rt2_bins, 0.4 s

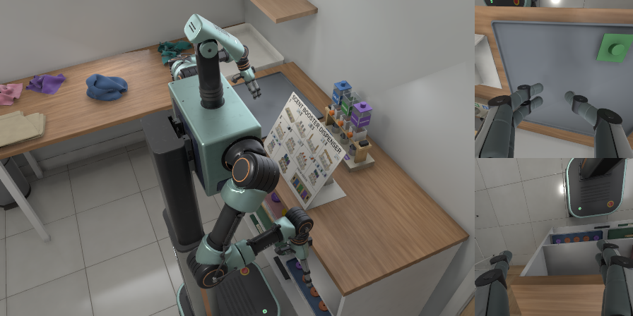R 206 -279 40, 0 -11 -99, 9 99 -11, 126, tips 0 -75 146, 12 74 147, -12 74 147. L 442 593 133, 22 -18 -96, 0 98 -18, 33, tips 0 26 146, 12 -24 147, -12 -25 147. Base. Camera -216 -892 1315, 24 66 -71, 92 -40 -6

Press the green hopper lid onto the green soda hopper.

0 128 128 128 128 128 128 0 128 128 128 128 128 128 128 128 128 85 194 101 150 134 128 188 128 128 128 128 128 128 128 128 128 128 128 128
